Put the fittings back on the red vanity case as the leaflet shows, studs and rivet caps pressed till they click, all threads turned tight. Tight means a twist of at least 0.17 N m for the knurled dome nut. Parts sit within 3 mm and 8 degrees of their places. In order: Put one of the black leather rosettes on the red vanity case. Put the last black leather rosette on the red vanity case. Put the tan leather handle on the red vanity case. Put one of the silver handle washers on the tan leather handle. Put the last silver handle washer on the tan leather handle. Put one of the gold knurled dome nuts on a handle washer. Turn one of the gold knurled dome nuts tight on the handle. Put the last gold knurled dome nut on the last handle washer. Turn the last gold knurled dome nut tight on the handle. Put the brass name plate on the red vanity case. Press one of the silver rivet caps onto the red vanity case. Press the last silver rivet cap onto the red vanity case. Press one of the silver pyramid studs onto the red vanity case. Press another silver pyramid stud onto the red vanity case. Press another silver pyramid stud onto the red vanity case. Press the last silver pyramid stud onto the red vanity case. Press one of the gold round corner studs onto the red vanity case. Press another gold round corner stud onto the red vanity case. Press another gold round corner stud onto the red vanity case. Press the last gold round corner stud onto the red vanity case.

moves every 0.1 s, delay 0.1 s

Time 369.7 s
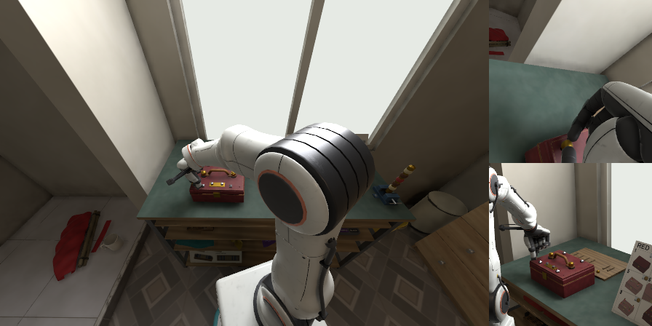C543 R441652374507600505431501573002t524549655i526581657m509564589r485561580l469559573e521537281

R503499499496500503500
R503499499496500504500
hold
R501500499
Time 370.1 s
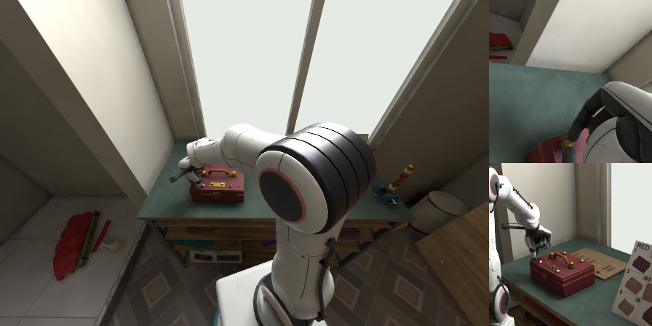C543 R441652373503600501431501573002t524549655i526581657m509564589r485561580l469559573e521537281

R501502500
R501504500
R502504500
R502504499
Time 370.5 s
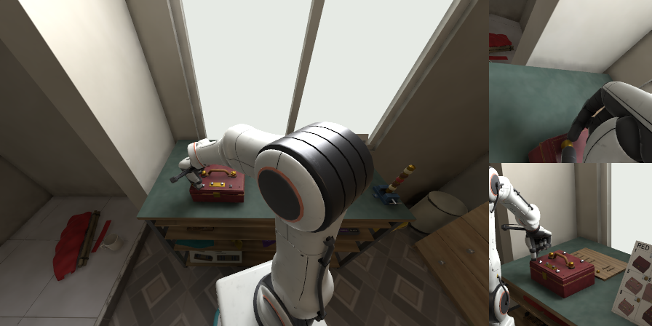C543 R441654374503600501431501573002t524549655i526581657m509564589r485561580l469559573e521537282

R501504499
R501504499
R501499500
R501499499
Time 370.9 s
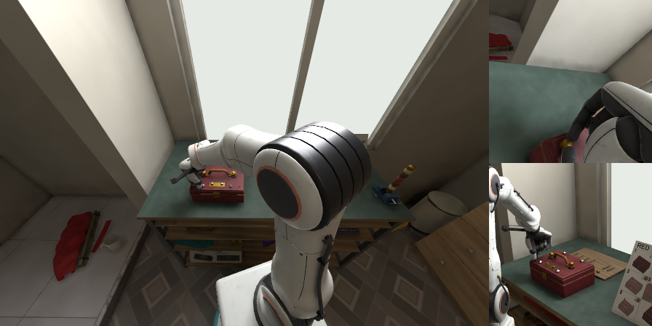C543 R441654374503600501431501573001t524549655i526581657m509564589r485561580l469559573e520537282

hold
hold
hold
hold
R501501499
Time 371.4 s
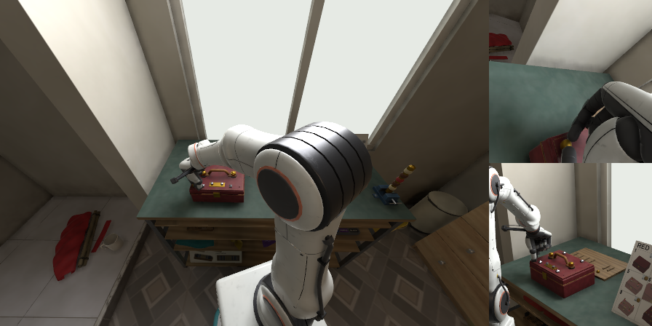C543 R441654374503600501431501573001t524550655i526581657m509564589r485561580l469559573e520537282

R501504499t501508496i501493497m500500501r500499500
R501506499t502512494i502489495
R501507499t502513494
R501508499r500501499
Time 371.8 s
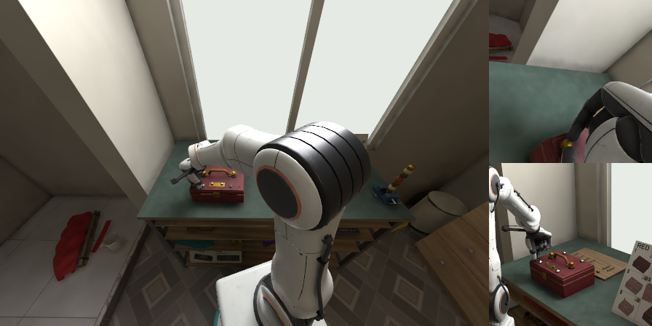C543 R441655374503600501431501573001t524549654i526581656m509564590r485560580l469559573e520537283

R501508499m500500499
Rt502512495i502488494
R501508499499500499500
hold
